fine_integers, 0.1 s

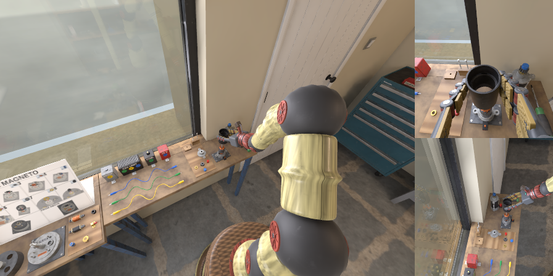R 648 -80 224, 77 27 -58, 33 -94 0, 57. Camera 51 170 950, 63 -16 -76, -24 -97 0
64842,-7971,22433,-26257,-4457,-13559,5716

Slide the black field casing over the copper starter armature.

64939,-8133,18455,-26307,-4358,-13563,4827
